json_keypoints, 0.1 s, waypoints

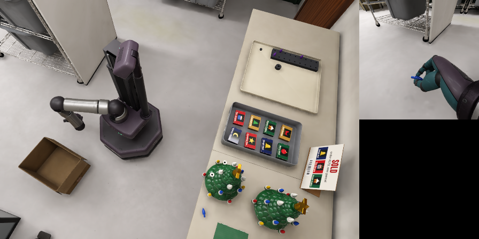R 259 -446 185, 35 -51 -79, -82 -57 0, 1, tips 15 35 124, 16 58 125, 7 45 63, -10 42 56, -22 42 51. Base. Camera 392 688 1953, -36 -20 -91, -58 81 5
{"arm": {"points": [216.2, -385.5, 278.9, 267.3, -440.3, 184.6, 250.0, -452.3, 184.6], "thumb": [14.9, 35.1, 124.1], "index": [15.9, 57.5, 125.4], "middle": [6.8, 44.7, 62.7], "ring": [-9.9, 42.2, 56.1], "little": [-21.8, 41.6, 51.0]}, "base": [0.0, 0.0, 0.000]}

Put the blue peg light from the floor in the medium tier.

{"arm": {"points": [241.4, -388.3, 350.0, 300.5, -436.2, 256.6, 285.8, -450.3, 256.8], "thumb": [16.2, 48.7, 119.4], "index": [18.2, 43.4, 120.3], "middle": [6.7, 44.7, 62.6], "ring": [-10.0, 42.5, 56.1], "little": [-21.1, 40.8, 51.6]}, "base": [0.0, -0.3, 0.000]}
